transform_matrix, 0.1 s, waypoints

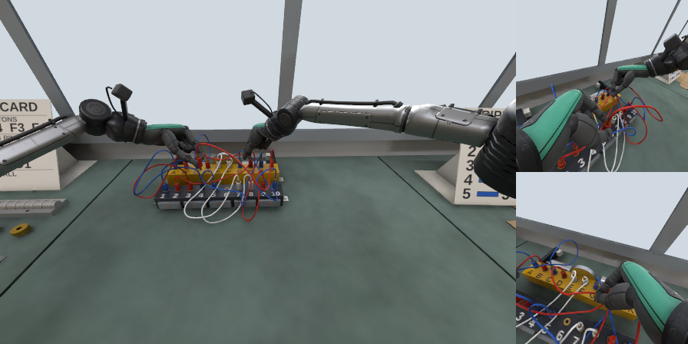R 696 8 140, 0 50 -87, 100 0 0, 0, tips 16 40 126, 17 49 125, 7 45 62, -10 43 56, -22 42 51. L 622 133 175, -27 -67 -69, -91 41 -4, 7, tips 15 -26 124, 17 -51 125, 6 -45 64, -10 -42 57, -22 -42 52. Base. Camera 192 -4 428, 81 -4 -58, -4 -100 1
right matrix: -0.003 1.000 -0.002 0.696 0.869 0.003 0.495 0.008 0.495 -0.001 -0.869 0.140; gripper: 0.000; thumb: 0.016 0.040 0.126; index: 0.017 0.049 0.125; middle: 0.007 0.045 0.062; ring: -0.010 0.043 0.056; little: -0.022 0.042 0.051
left matrix: -0.310 -0.912 -0.269 0.622 -0.616 0.408 -0.674 0.133 0.724 -0.043 -0.688 0.175; gripper: 0.007; thumb: 0.015 -0.026 0.124; index: 0.017 -0.051 0.125; middle: 0.006 -0.045 0.064; ring: -0.010 -0.042 0.057; little: -0.022 -0.042 0.052
base: 0.000 0.000 0.000

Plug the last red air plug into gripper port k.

right matrix: -0.003 1.000 0.000 0.697 0.864 0.002 0.503 0.008 0.503 0.001 -0.864 0.141; thumb: 0.017 0.060 0.119; index: 0.020 0.034 0.118; middle: 0.007 0.045 0.063; ring: -0.010 0.044 0.055; little: -0.021 0.041 0.051
left matrix: -0.311 -0.912 -0.268 0.638 -0.621 0.408 -0.669 0.095 0.720 -0.041 -0.693 0.141; gripper: 0.001; thumb: 0.016 -0.033 0.123; index: 0.019 -0.043 0.122
